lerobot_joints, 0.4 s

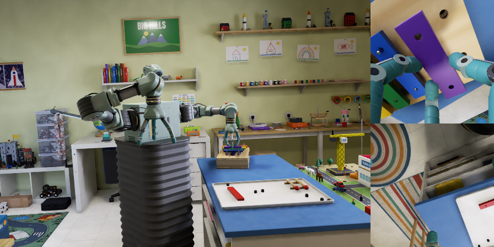R joints 111 51 -85 105 -122 136 96, 443 -274 332, 0 0 -100, 0 100 0, 142, tips 0 -82 147, 71 41 147, -71 41 147. L joints 95 132 -92 125 -129 114 -96, 93 573 143, 1 0 -100, 63 -78 1, 33, tips 0 30 146, 18 -11 145, -19 -12 145. Torso joints 362. Base. Camera 1637 -1097 557, -77 63 -11, 64 77 -5
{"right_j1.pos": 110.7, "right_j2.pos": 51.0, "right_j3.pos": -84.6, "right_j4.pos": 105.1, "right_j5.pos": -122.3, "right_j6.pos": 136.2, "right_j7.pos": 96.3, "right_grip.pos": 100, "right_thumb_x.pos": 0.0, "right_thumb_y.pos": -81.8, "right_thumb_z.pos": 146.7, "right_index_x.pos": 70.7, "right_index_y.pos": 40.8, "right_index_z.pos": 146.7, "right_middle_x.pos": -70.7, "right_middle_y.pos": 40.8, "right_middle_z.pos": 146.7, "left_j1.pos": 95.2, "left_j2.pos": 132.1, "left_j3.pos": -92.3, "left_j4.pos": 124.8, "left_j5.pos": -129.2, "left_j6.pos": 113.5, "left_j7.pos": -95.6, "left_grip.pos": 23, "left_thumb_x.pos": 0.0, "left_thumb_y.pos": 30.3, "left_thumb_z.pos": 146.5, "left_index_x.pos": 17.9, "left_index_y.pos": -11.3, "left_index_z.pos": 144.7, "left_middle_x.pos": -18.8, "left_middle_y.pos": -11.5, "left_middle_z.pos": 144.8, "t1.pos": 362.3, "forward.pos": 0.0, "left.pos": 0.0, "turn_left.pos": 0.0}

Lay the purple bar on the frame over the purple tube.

{"right_j1.pos": 110.5, "right_j2.pos": 51.1, "right_j3.pos": -84.5, "right_j4.pos": 105.2, "right_j5.pos": -122.4, "right_j6.pos": 136.0, "right_j7.pos": 96.4, "right_grip.pos": 100, "right_thumb_x.pos": 0.0, "right_thumb_y.pos": -81.8, "right_thumb_z.pos": 146.7, "right_index_x.pos": 70.7, "right_index_y.pos": 40.8, "right_index_z.pos": 146.8, "right_middle_x.pos": -70.7, "right_middle_y.pos": 40.8, "right_middle_z.pos": 146.8, "left_j1.pos": 95.5, "left_j2.pos": 134.0, "left_j3.pos": -94.0, "left_j4.pos": 123.2, "left_j5.pos": -130.0, "left_j6.pos": 111.9, "left_j7.pos": -98.9, "left_grip.pos": 12, "left_thumb_x.pos": 0.0, "left_thumb_y.pos": 17.7, "left_thumb_z.pos": 142.5, "left_index_x.pos": 19.3, "left_index_y.pos": -3.2, "left_index_z.pos": 143.5, "left_middle_x.pos": -20.8, "left_middle_y.pos": -4.4, "left_middle_z.pos": 143.7, "t1.pos": 363.2, "forward.pos": -0.1, "left.pos": 0.1, "turn_left.pos": 0.0}
